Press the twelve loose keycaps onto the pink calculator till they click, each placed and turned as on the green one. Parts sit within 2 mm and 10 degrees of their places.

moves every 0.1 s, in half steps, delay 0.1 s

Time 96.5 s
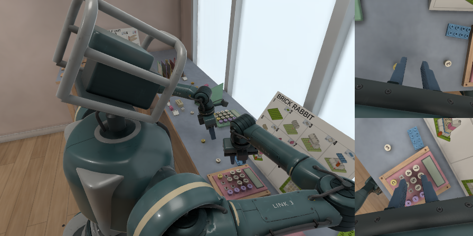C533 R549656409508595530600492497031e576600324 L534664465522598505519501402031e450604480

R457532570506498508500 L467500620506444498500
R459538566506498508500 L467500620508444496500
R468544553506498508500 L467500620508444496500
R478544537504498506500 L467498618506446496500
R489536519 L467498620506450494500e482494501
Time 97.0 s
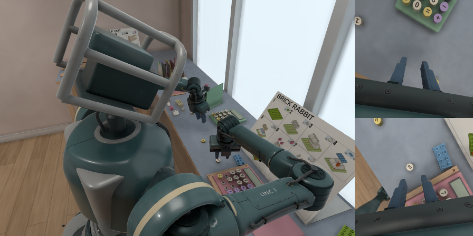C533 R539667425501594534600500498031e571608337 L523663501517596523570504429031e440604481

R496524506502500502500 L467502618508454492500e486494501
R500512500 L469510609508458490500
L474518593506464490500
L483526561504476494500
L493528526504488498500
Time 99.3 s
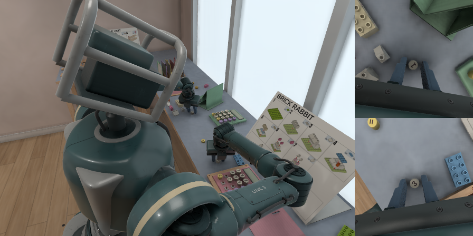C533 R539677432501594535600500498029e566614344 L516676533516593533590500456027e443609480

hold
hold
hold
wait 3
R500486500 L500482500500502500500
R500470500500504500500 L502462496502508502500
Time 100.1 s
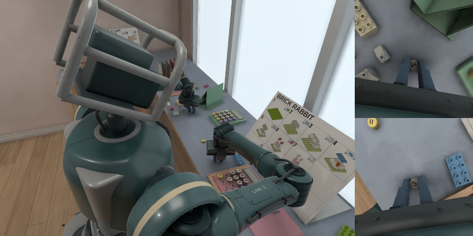C533 R539677432501594535600500498018e567613344 L516676533516593533590500456019e443608480

R502460492496522504500 L505444480504528508500
R503458484490542508500 L508434460507550514500
R509460470488558509500 L513430435509568518500
R510468454486568507500 L516436417511580522500
R512476445488574505500 L518444409513586521500e488472503
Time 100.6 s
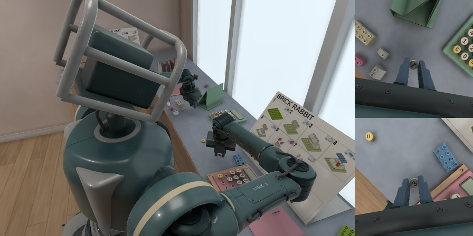C533 R541665425509596525590503457018e568608343 L520658519519593530555515418019e438602481

R512486443490576502500 L518452407513588519500
R513492441492576500500 L518456409515588519500
R513496441494576498500 L518456409515588519500
R511500441494576494500 L520456407517588519500
R511502441496574492500 L520456407517588517500
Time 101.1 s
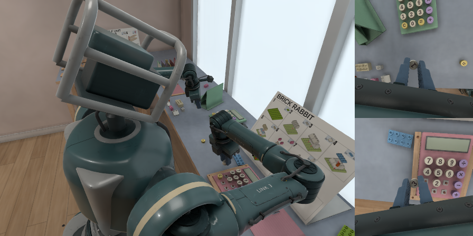C533 R544663409522597507539498408018e570607340 L525645494524594525472531409019e437596481

R511502439500574490500 L518454405517586515500
R511504439501572488500e507490486 L518454405517582513500e524474499
R512510447501562486500e506478492 L516460415515570511500
R510514458501550488500e506490490 L513468429512556509500
R505516474502532492500 L510478452508536506500
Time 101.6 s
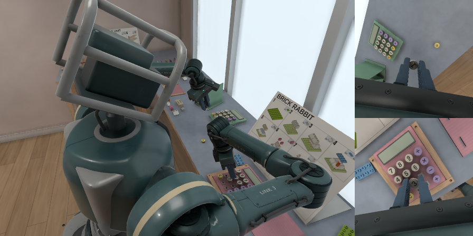C533 R548665395532594492478499402018e571605336 L531633470528594520418534455019e444591480

R501516488500516496500 L507486472504520502500
R500512498 L503494488
L500500498500502500500
L500500500
hold
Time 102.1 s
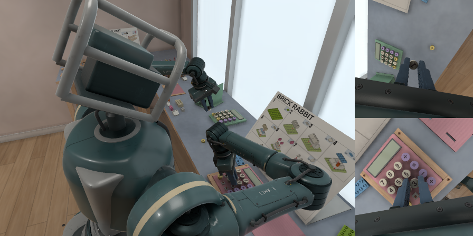C533 R548667393533594489471499404018e571607337 L531631466529594519413534464019e446590480

R500500500
R500508500
R502518500500498500500
R502518500
R500514500
R500508500
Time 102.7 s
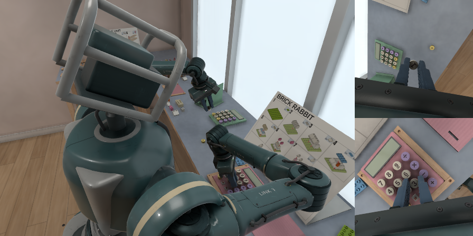C533 R548670393533594489472499404018e571609336 L532631466529594519413534463019e446590480

R500504500500500500510
R500502500502500500506
hold
hold
hold
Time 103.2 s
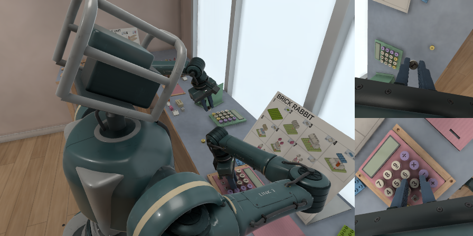C533 R548671393533594490472500404024e571609336 L532631466529594519413534463019e446590480

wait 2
R500494500
R500490500
R502490500
R504494498
R504498498
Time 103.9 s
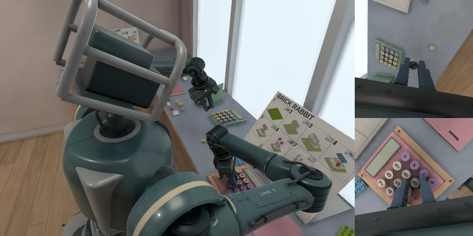C533 R549669393533594490472500404024e571608336 L532631466529594519413534463019e446590480

hold
hold
R500500500498500500476
hold
hold
hold
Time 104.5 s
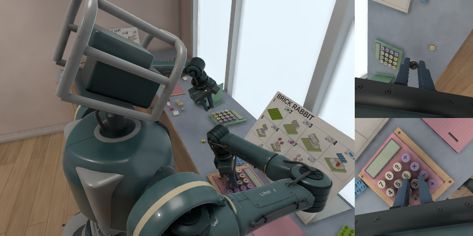C533 R549669393533594489472499404005e571608336 L532631466529594519413534463019e446590480

hold
hold
hold
R500506500
R500512500
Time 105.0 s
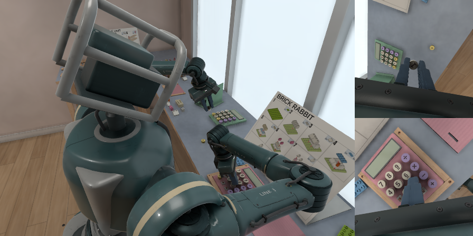C533 R549670393533594489472499404000e571608336 L532631466529594519413534463019e446590480

R500516500
R500518498
R500522496
R500524496
hold
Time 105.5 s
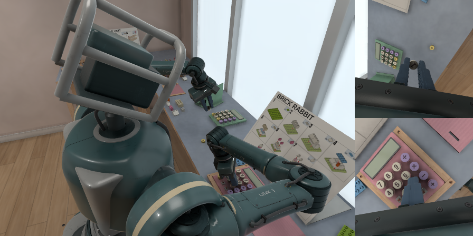C533 R549671393534593490472500404000e571609336 L531631466529594519413534463019e446590480

hold
R500498498 L505508486498504504500
R504472496500496502500 L509518468496512508500
R521452481500484502500 L511530439493522514500
R536450458498470504531 L514540413489532521500
R553462442498458506500 L517548397485542525500
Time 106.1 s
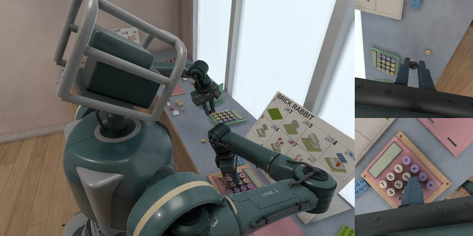C533 R553663388533594493484499401002e575604328 L534638454521597510405523476019e455591479

R563472431498448506500 L519552391479546527500
R565474427498444504500 L519552389475550525500
R565474427498442502500e498474364 L519550389475552521500
R565476427498444500500e482476367 L517550389473550517500e543518482
R565478427498446498500e472484373 L517554393471546515500e570540457
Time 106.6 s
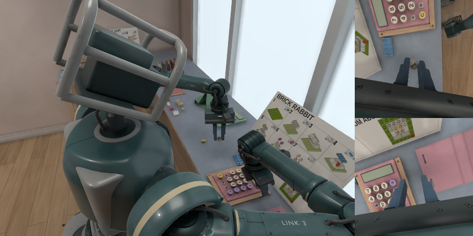C533 R570656371530595507531498405031e576596292 L540651426499599486401502517019e477598471

R557480435500454498500 L518556407473540513500
R550482448500464498500 L513560425476534509500
R532490463498476498500 L506550456482522505500
R519494477498486498500 L503536482490510502500
R510496492500494498500 L502520496496504500500
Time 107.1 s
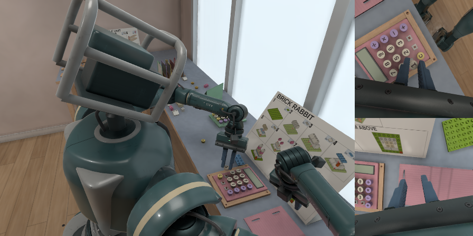C533 R583651357527595517561496421031e569596271 L543665407483593467411499546019e488610462

hold
hold
hold
L498508502
L498518504500502500500
L500518502
